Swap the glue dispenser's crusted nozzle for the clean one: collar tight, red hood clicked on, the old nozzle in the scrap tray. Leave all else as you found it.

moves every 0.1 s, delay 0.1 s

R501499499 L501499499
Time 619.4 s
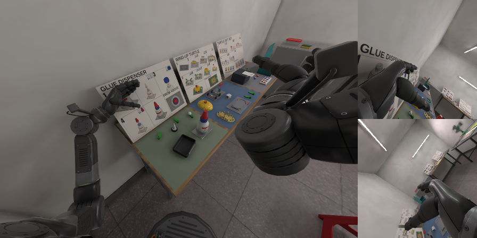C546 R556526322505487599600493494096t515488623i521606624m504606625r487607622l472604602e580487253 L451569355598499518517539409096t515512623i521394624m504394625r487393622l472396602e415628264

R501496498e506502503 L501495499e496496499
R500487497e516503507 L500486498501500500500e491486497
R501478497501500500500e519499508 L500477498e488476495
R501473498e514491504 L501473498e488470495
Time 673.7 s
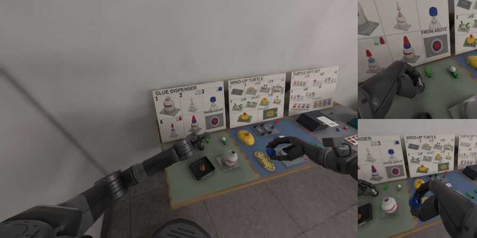C542 R588607316447583519533500594030t515525624i524570625m506570625r490543556l478542551e632554211 L525638349556582512520500402010t515466625i524441626m506441627r490460566l479461559e432622290

Lt500496498i500502499m500504498
Lt500491497i499503498m500507498r500500498l500500499
Lt501491498i499501499m500506498r500500497l500500497
L500499499
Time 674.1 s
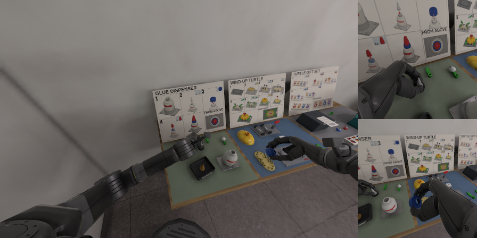C542 R588607316447583519533500594030t515525624i524570625m506570625r490543556l478542551e632554211 L525638349556582512520500402008t515465624i524443625m507441626r490460565l479461559e432622290

Li499503499r500500497l501500497
Lt500495499r500500497
Lt501494499l500499498
Lt501493498i500504499r500499498
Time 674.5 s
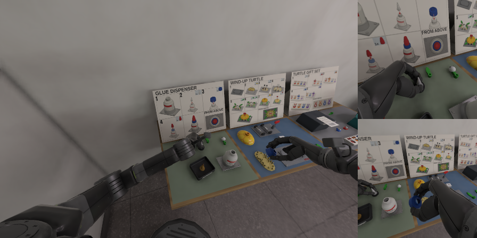C542 R588607316447583519533500594030t515525624i524570625m506570625r490543556l478542551e633554211 L525638349556582512520500402008t515464625i523442625m507440626r490460561l479461555e432622290

Lt501492498m499507497r500499498l500499498
L500496500
L500491500500501500500r499499498l500499498
L502482498500503499500
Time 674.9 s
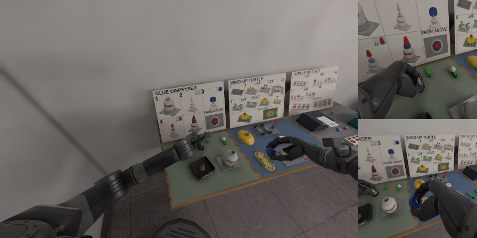C542 R588607316447583519533500594030t515525624i524570625m506570625r490543556l478542551e633554211 L525638349556582511520500402007t515464625i524443626m506440626r490459559l479459553e432622290

L505475496500504499500e502492511
L511469492500505500500e509490514
L520465486500507500500e518489515
L529461480500508500500e527489515
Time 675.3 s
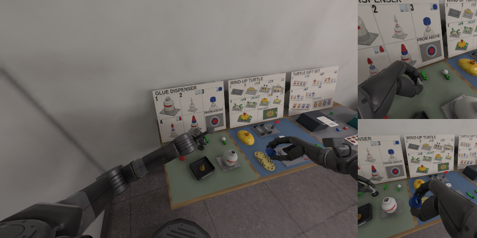C542 R588607316447583519533500594030t515525624i524570625m506570625r490543556l478542551e633554211 L528628346557582508514500401007t516464625i524443626m506442626r490458558l478459552e433619294

L532459477500509500500e532488516
L533463476500508500500e533488513
L533473476500508500500e532490509
L533483476500508500500e531492504
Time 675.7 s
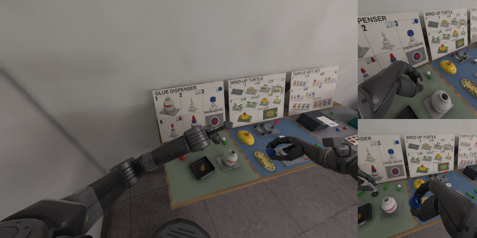C542 R588607316447583519533500594030t515525624i524570625m506570625r490543556l478542551e632554211 L541614337557582502503500400007t516464625i524443626m506442626r490458558l478459552e444615300

L533494476500507500500e528496499
L528499480500505500500t499492497m500504498r500499499e523498497
L521501485500504499500
L511500491
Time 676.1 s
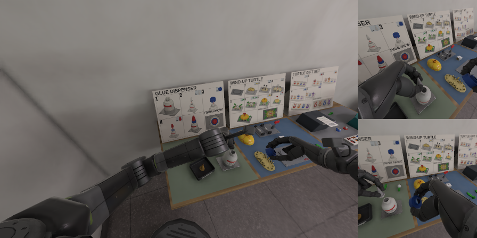C542 R588607316447583519533500594030t515525624i524570625m506570625r490543556l478542551e632554211 L553612329557582497495500400007t516464625i524443626m506442626r490458557l478459552e455613300

L504500496
hold
hold
hold
L499503500i499504498
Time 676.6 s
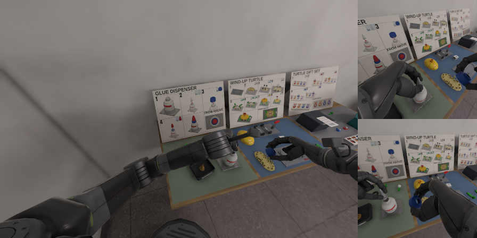C542 R588607316447583519533500594030t515525624i524570625m506570625r490543556l478542551e632554211 L556612327557582496493500400007t515464624i524443626m506442626r490457557l478459552e458613300

L499506500
L499509500
L499509500
L499508500
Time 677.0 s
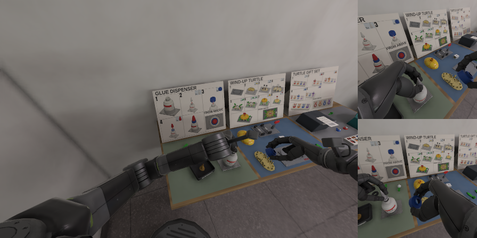C542 R588607316447583519533500594030t515525624i524570625m506570625r490543556l478542551e632554211 L556615327557582496493500400007t515464624i524443625m506442626r490457557l478459552e457614299

L499506500
L499504499
L499502499
hold
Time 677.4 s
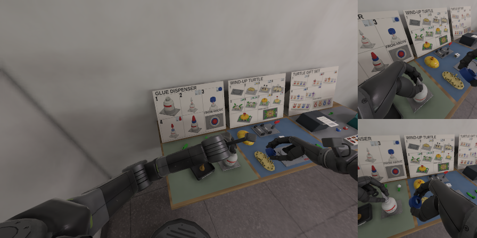C542 R588607316447583519533500594030t515525624i524570625m506570625r490543556l478542551e632554211 L556617327557582496493500400007t515464624i524443625m506441626r490457557l478459552e456615298

hold
Lt500496499i499502499m500502499
Lt499500500i500501500m500501500
Lt500501500i500499500m500499500
Lt500501500i500498500m500498500
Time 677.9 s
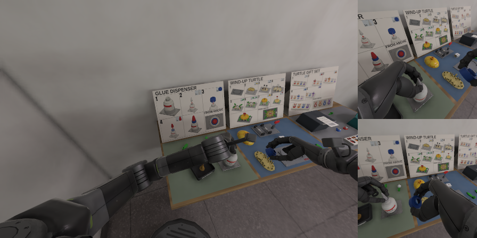C542 R588607316447583519533500594030t515525624i524570625m506570625r490543556l478542551e632554211 L556617327557582496493500400008t514465625i524443625m506441626r490457557l478459552e456615298

Lt500502500i500497500m500497500
Lt500503500i500497500m500497500
Lt500507500i500493500m500493500r500500502l500500502
Lm500495500r500500504
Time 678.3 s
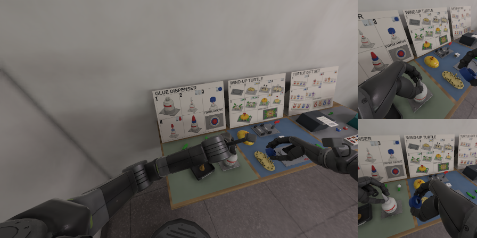C542 R588607316447583519533500594030t515525624i524570625m506570625r490543556l478542551e632554211 L556617327557582496493500400014t514468625i524440625m506438625r490457557l478459552e456615298

Lr500500504l501503504
Lr500502506l500501503
Lr500502504l500500503
Lr500502503l500500503
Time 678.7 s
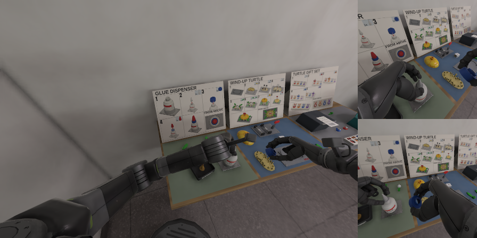C542 R588607316447583519533500594030t515525624i524570625m506570625r490543556l478542551e632554211 L556617327557582496493500400024t514473625i524434625m506434625r490459563l478460556e456615298

Lr500500502
hold
Lr500500501
L498498500t501502500i500497501m500497500l501500501
L494497500500499500500t501508500i500491501m500492500
L488494500500498500500t500508500i500491500m500492500
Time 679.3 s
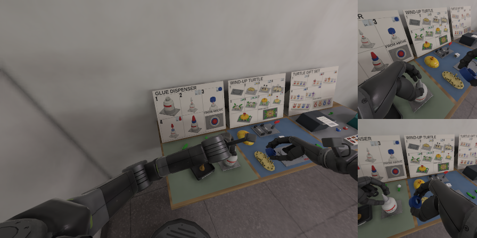C542 R588607316447583519533500594030t515525624i524570625m506570625r490543556l478542551e632554211 L556617327557582496493500400025t515473625i524433625m506433625r490460566l478461559e456615298

L479492501500497500500t500506500
R498498500500499499500 L471491501500495500500e482501503
R493498502500497497500 L462496501500494500500
R488497504500493494500 L455500501500492500500
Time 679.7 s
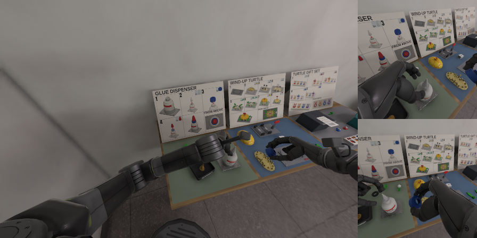C542 R588607316447583518533500594030t515525624i524570625m506570625r490543556l478542551e632554211 L549615328557582499497500400041t515481625i524425625m506425626r490460566l479461560e451616298

R482496506500489491500 L449505502500492500500
R478495507500487489500 L447507502500491500500e458508489
R475494508501486488500 L445509502500491500500e454506487
R475494509501485487500 L445509502500491500500e453504484
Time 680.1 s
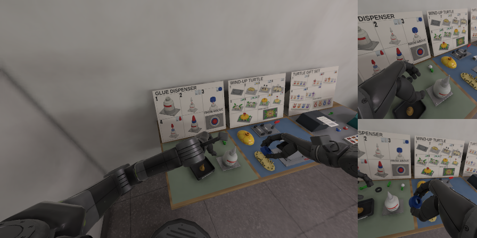C542 R582606318454588512520497598030t515525624i524570625m506570625r490543556l478542551e633551218 L530616328557582505509500400041t515481625i524424625m506425626r490460566l479461560e437619295

R475495509500485487500t503528490i499486496m499486494 L445509501500491500500e452503481
R476495509500485487500 L445509501500491500500e452500480
R476495508501485488500 L446509502500491499500e451497478
R476495507501485488500 L448510502499492499500e452493477
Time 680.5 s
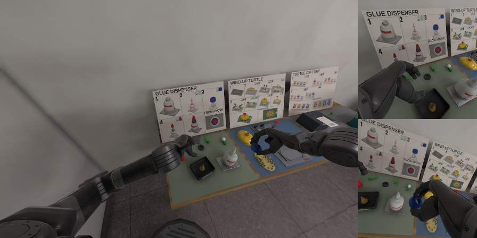C542 R574605321469595505499495600029t515525624i525570625m506569624r490543556l478542551e632546230 L509620329557581513521501402041t515481625i524424625m506425626r490460566l479461560e418620288

R475496507501486488500t504530490i497486496m500487495 L456516501499493500500e458493475
R475498508501486488500 L468522501500495500500e468494477
R476501508501485488500 L483522500
R477504508500485488500e486486532 L493517500
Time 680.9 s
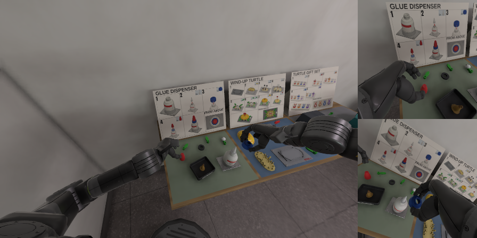C542 R565604324484599501479495598029t516525624i524570625m505569624r490543556l478542551e629540242 L492626330556581517530500405041t515481625i524424625m506425626r490460566l479461560e402618278

R480504506500488490500e486485527 L499509500
R484504504500490492500e488491522
R491502502501494495500t502529490i498485496e493496512
hold
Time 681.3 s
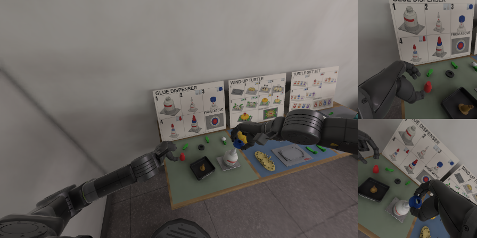C542 R558605326498600500462500592029t516525624i524570625m505569624r490543556l478542551e624535252 L490630330556581518531500405041t515481625i524424625m506425626r490460566l479461560e399617275

hold
L500499499
hold
hold
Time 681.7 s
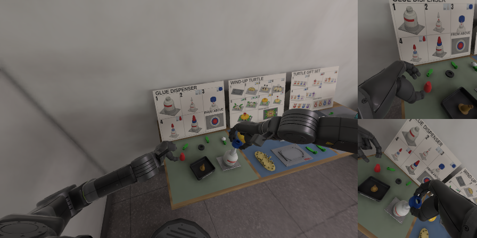C542 R557606327500600500460500592029t516525624i524570625m505569624r490543556l478542551e623535253 L490630330556581518531500405041t515481625i524424625m506425626r490460566l479461560e399617275

hold
R500500500
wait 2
R500499499t501529490
hold
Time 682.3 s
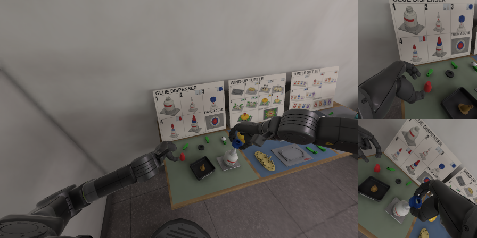C542 R557606327500600500460500592029t516525624i524570625m505569624r490543556l478542551e623535253 L490630330556581518531500405041t515481625i524424625m506425626r490460566l479461560e399617275

hold
R500505499
R501512498
R501520498
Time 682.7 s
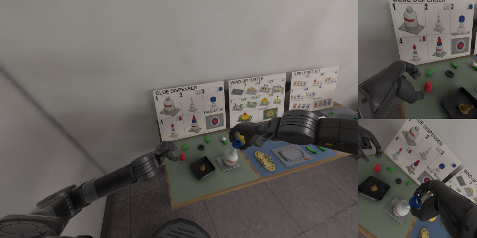C542 R557607327500600500460500592029t514525624i524570625m506570624r490543556l478542551e623535253 L490630330556581518531500405041t515481625i524424625m506425626r490460566l479461560e399617275

R501524499
R500524500
R500520500
R499514500
